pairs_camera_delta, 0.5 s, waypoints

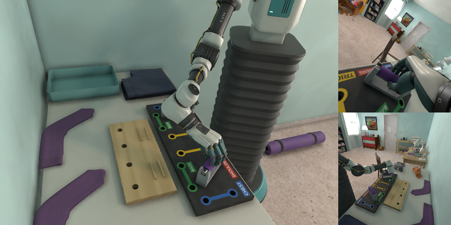R 152 155 845, 21 89 40, 81 7 -58, 30, tips 17 24 124, 22 69 126, 4 69 126, -13 67 122, -28 62 109. Base. Camera 706, 7 -81 -59

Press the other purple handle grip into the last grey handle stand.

position x=-6 y=-43 z=-25 rotation rx=+0.0 ry=+0.1 rz=+0.0 grip=+53 thumb thumb_x=-1 thumb_y=-30 thumb_z=-1 index index_x=-1 index_y=+27 index_z=-1 middle middle_x=+0 middle_y=+27 middle_z=+0 ring ring_x=+0 ring_y=+26 ring_z=+1 little little_x=-1 little_y=+31 little_z=-2 | base forward=+0 left=+0 turn_left=+0.0
